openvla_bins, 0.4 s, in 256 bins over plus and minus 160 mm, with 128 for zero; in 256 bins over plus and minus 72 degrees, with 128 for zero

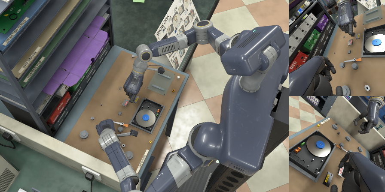R -44 -3 1630, -4 46 89, -41 80 -44, 29, tips 16 16 107, 16 77 108, 6 43 74, -10 40 66, -22 39 60. L -149 173 1470, -3 49 87, 25 85 -46, 21, tips 17 -21 107, 17 -72 108, 6 -44 74, -10 -41 66, -22 -39 59. Base. Camera 2359, 3 -48 -88

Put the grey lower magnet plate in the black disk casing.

128 136 142 128 124 130 80 128 128 128 128 128 128 128 128 128 128 128 128 128 128 128 128 128 128 128 128 128 57 128 128 128 128 128 128 128 128 128 128 128 128 128 128 128 128 128 128
